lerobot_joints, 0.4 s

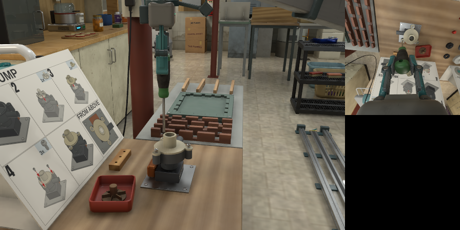R joints -23 106 222 222 0 -105 14, 849 345 260, 0 0 -100, -16 99 0, 32. Torso joints 514. Base. Camera 678 1035 407, 20 -92 -35, -98 -21 0
{"j1.pos": -23.4, "j2.pos": 105.6, "j3.pos": 221.7, "j4.pos": 221.7, "j5.pos": -0.1, "j6.pos": -105.4, "j7.pos": 14.0, "grip.pos": 34, "t1.pos": 514.4, "forward.pos": 0.0, "left.pos": 0.0, "turn_left.pos": 0.0}

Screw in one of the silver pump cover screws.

{"j1.pos": -23.4, "j2.pos": 105.4, "j3.pos": 222.0, "j4.pos": 222.0, "j5.pos": -0.3, "j6.pos": -105.4, "j7.pos": 58.0, "grip.pos": 0, "t1.pos": 514.2, "forward.pos": 0.0, "left.pos": -0.2, "turn_left.pos": 0.0}
